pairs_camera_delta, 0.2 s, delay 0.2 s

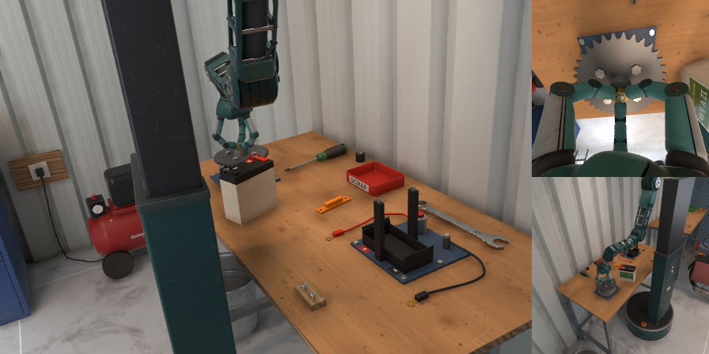R -71 -80 1354, 11 91 41, -18 42 -89, 16, tips 0 -17 135, 14 8 136, -14 8 135. Base. Camera 573, -11 -90 -41

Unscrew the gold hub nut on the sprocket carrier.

position x=+0 y=-1 z=+1 rotation rx=-1.4 ry=-16.6 rz=-7.6 grip=-15 thumb thumb_x=+0 thumb_y=+4 thumb_z=-3 index index_x=-7 index_y=-4 index_z=-5 middle middle_x=+5 middle_y=-3 middle_z=-3
